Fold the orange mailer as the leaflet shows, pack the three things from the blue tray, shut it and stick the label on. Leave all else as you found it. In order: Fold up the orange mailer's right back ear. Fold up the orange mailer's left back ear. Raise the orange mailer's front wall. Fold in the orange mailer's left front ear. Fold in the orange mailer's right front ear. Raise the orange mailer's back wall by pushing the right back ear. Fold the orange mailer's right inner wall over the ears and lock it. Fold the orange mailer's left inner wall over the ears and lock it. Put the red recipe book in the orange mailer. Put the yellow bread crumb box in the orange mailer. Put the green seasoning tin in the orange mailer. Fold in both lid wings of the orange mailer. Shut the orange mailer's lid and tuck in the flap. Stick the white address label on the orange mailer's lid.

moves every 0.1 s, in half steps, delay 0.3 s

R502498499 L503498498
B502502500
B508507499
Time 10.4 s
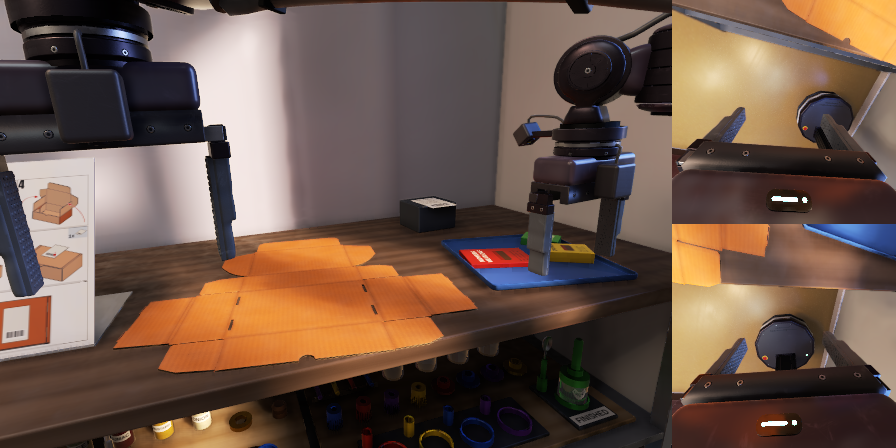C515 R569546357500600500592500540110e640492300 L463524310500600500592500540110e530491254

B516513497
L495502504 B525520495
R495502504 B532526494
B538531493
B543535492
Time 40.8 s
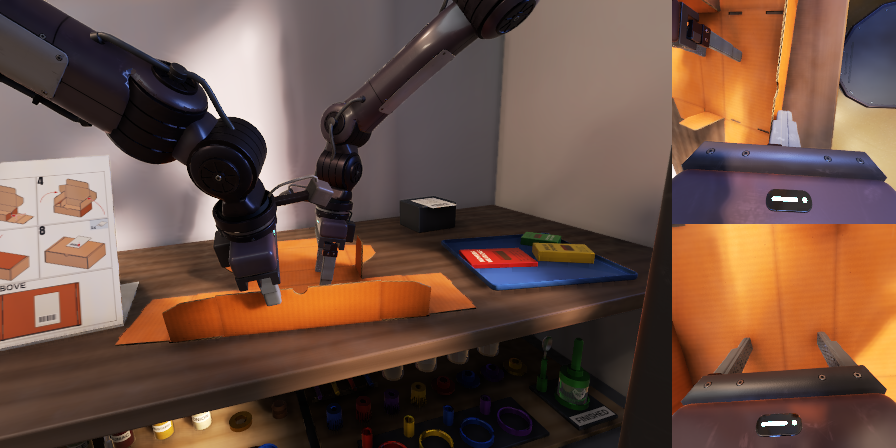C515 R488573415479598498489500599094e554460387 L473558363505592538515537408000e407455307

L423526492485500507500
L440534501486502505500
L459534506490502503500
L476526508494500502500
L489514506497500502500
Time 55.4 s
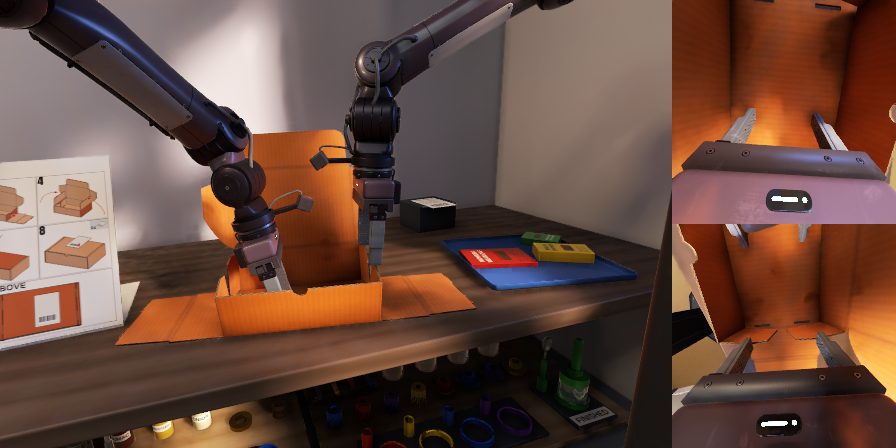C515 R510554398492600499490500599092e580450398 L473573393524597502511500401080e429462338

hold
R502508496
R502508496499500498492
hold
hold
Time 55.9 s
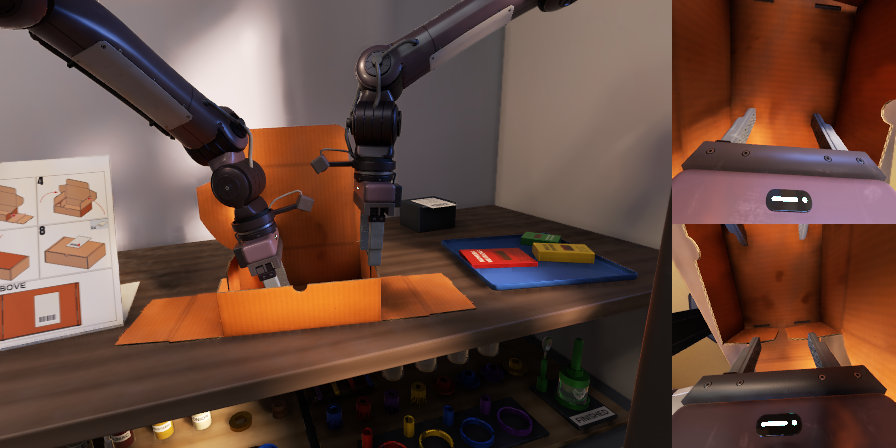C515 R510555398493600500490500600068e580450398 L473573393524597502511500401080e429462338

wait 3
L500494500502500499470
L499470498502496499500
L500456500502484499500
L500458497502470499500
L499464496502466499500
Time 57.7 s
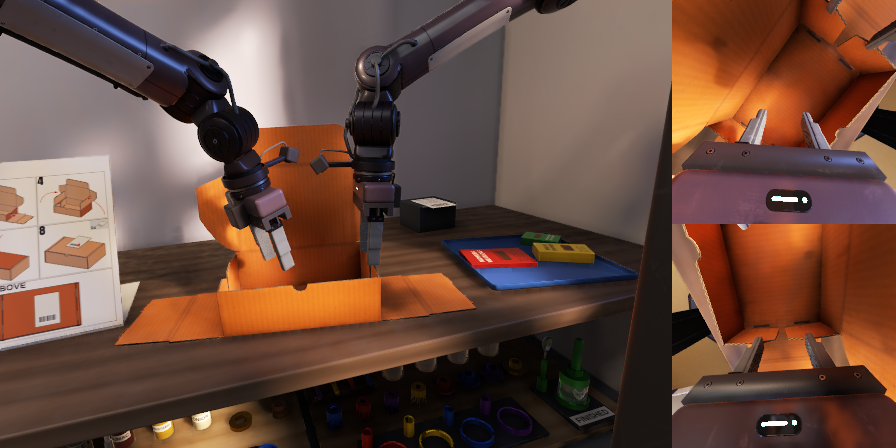C515 R510556398493600500490500600060e580450398 L471554393520596519565502424050e416458324

L470496490502466499500
L471498492502466499500
L471498492502466499500
L471498489502466499500
L471498489502466499500
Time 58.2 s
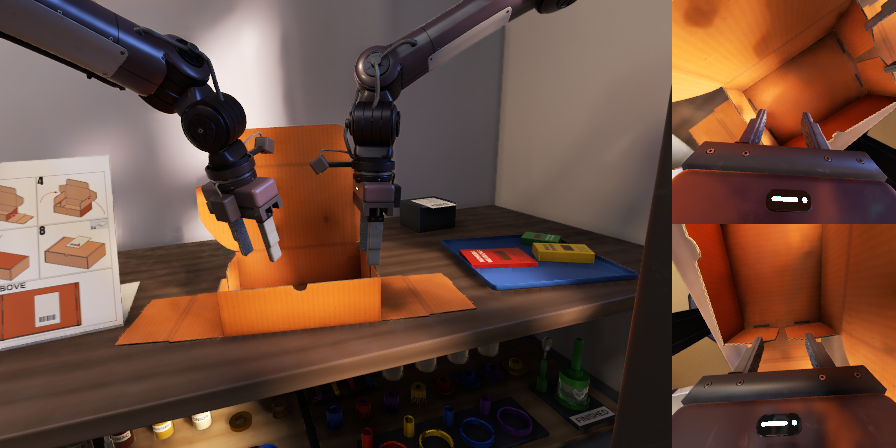C515 R510556398493600500490500600060e580450398 L464550391513596525587502451050e412458317

L473498491502464499500
L471502492502464499500e494496489
L475510494502466499500
L480520500502468499500
L489542506500474500500
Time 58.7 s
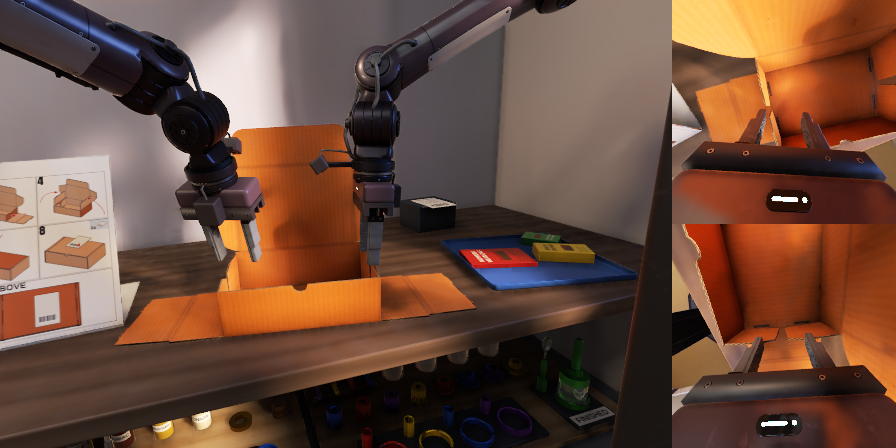C515 R510556398493600500490500600060e580450398 L456550388504595530599501483050e410458310

L495560514500484500465
L499566516
L501562514
L503552510
L501536507
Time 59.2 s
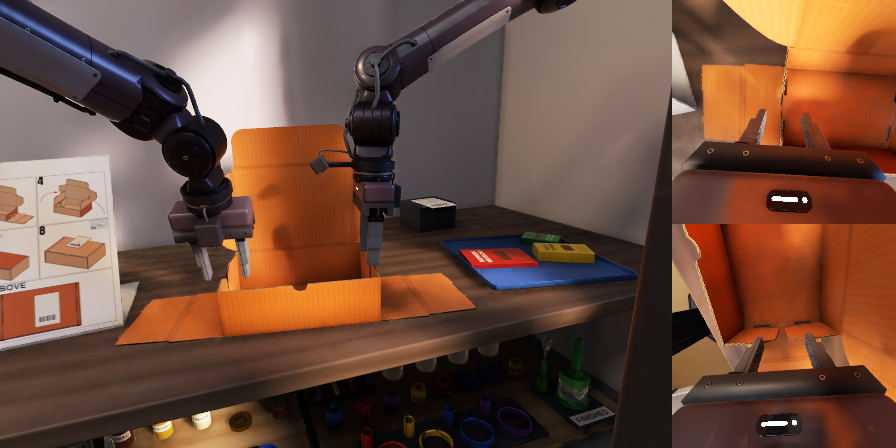C515 R510556398493600500490500600060e580450398 L451559390497595530600500510050e412462310

L502518503
L506506501
hold
L503498498500498500500
L502498499500498500485
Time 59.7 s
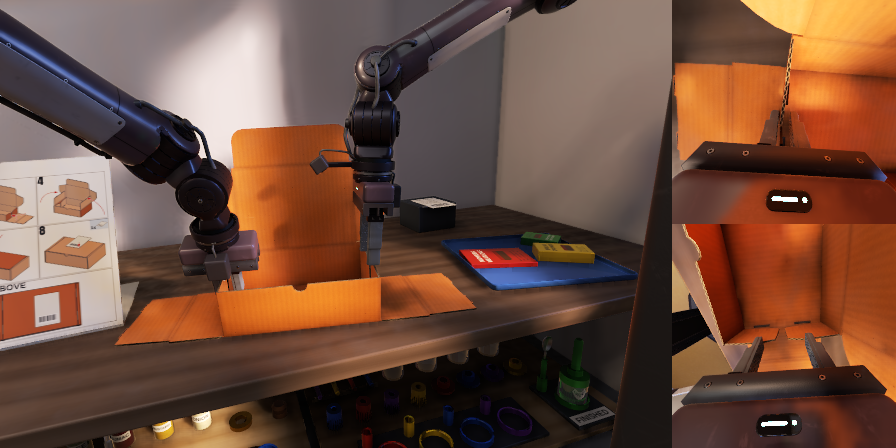C515 R510556398493600500490500600060e580450398 L451572393497595531600500510015e418467314

hold
hold
hold
L503500498
L504506499
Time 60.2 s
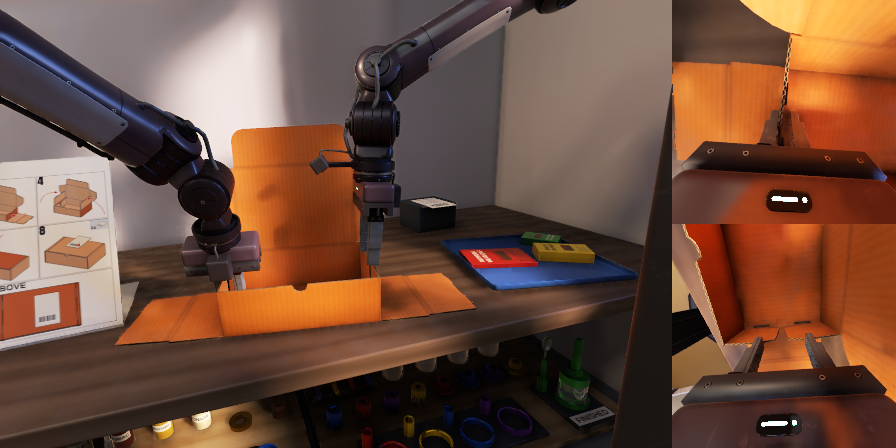C515 R510556398493600500490500600060e580450398 L451572393497595531599500510011e418467314

L504512499
L503520498
R504502495 L502526499
R505484496500502500500
R506462501500510500500
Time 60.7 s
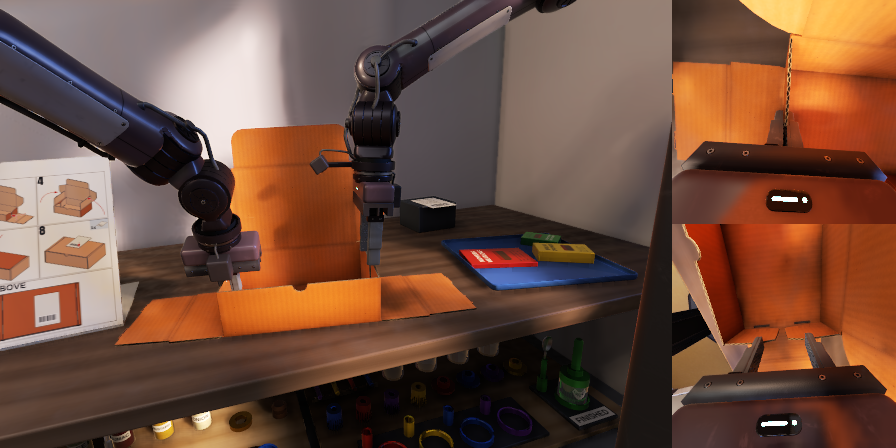C515 R510556398493600500490500600059e580450398 L451572393497595530599500511003e418467314

R517462502499522498500
R526476505499530498500
R535492506499534498500
R538504506499536498500
R538510506499534498500e529500495
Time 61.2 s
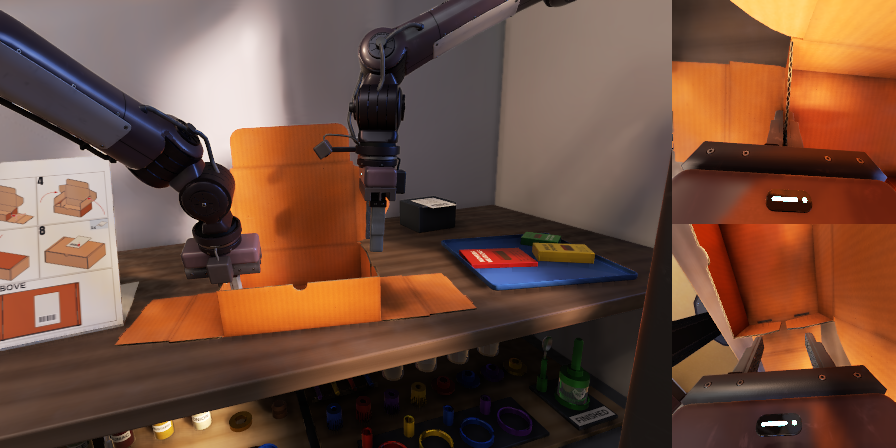C515 R513549397493600500502500600060e583449398 L451573393497595530599500511003e419468315

R536510507499534498460
R538510506499534498460
R538510503497534500460
R536510505497536500500
R538512506499536498500
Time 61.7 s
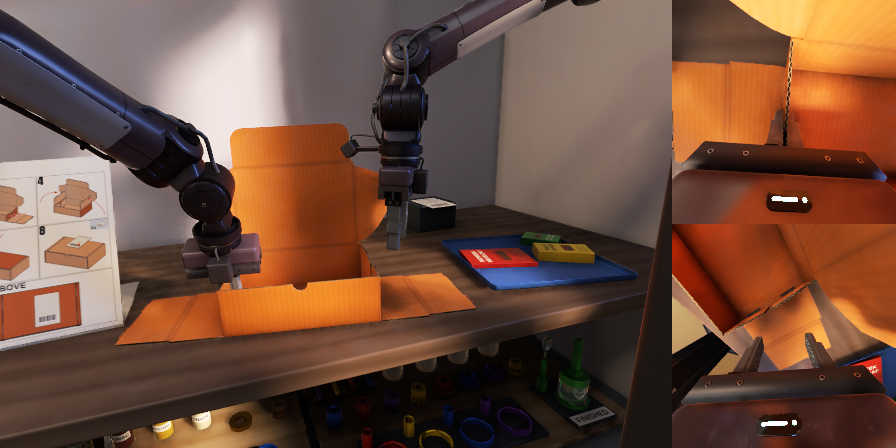C515 R523551399495600501535501594060e592449397 L451573393497595530599500511003e419468315

R536510507500534497460
R535510506499534498470
R536512505499534498500
R538510506499534498500 L503518498
R536510505500534500500
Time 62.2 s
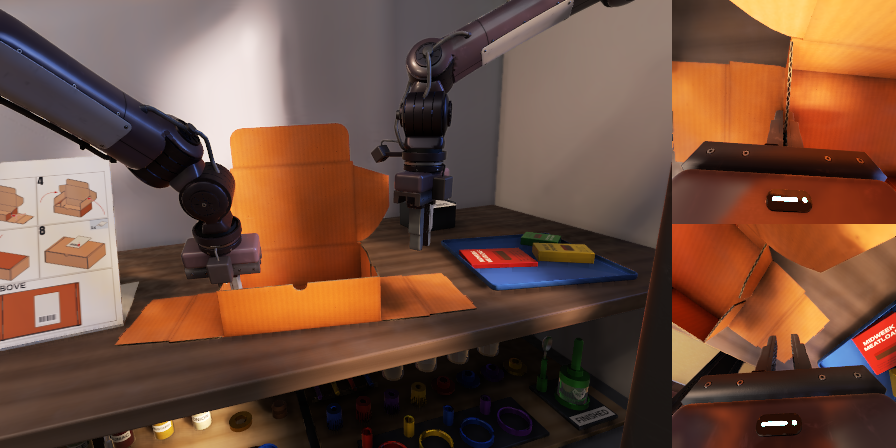C515 R533553401497600501565501576020e601451394 L451573393497595530599500511003e419468315

R538512506500536500500e524496492
R536512505499534498500 Le505502506
R535510506499534498500
R535514506499534498500
R533516507499534498500
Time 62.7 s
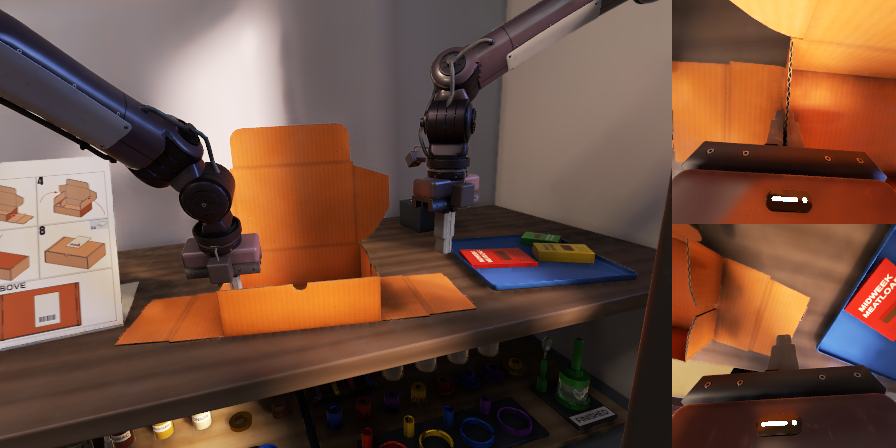C515 R544557402498600501587501550000e608451390 L451573393497595530599500511003e419468315

R528522504499536498500
R520528503499534498500
R511532501499522498500
R503530500500512500500
R499518498
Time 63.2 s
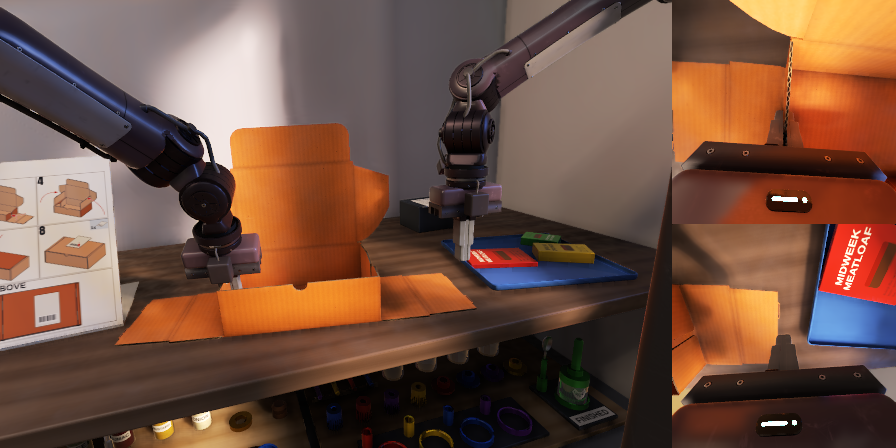C515 R552562404500600500598500518000e613452387 L451573393497595530599500511003e419467315

R500506500
hold
hold
hold
hold
